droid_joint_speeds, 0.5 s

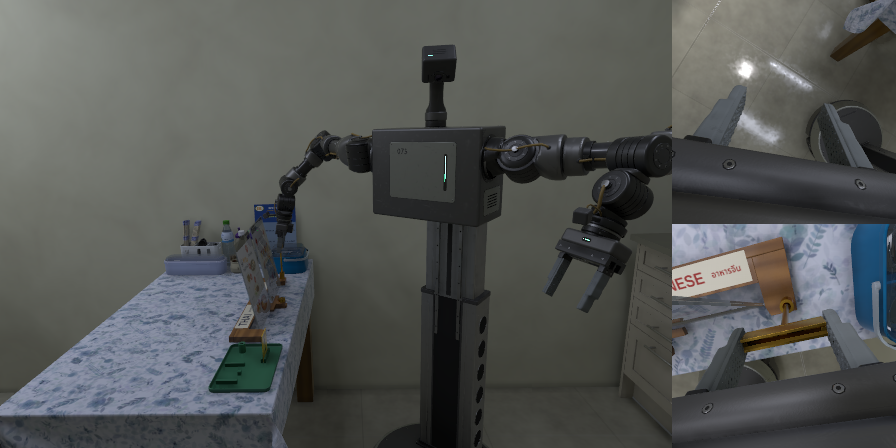R joints 79 123 -129 83 -33 8 106, -6 -784 168, 10 -14 -98, -78 -62 1, 72. L joints 30 95 -27 125 -59 4 -87, 423 468 382, 43 -27 -86, -53 -85 0, 70. Torso joints 900. Base. Camera 1266 643 705, -74 -64 -23, -65 76 -3

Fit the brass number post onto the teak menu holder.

[0.17, -0.05, -0.22, -0.10, 0.08, -0.01, -0.02, 0.44, 0.00, 0.00, 0.00, 0.00, 0.01, 0.00, 0.00, 0.36, 0.000, 0.000, 0.000, 0.000]
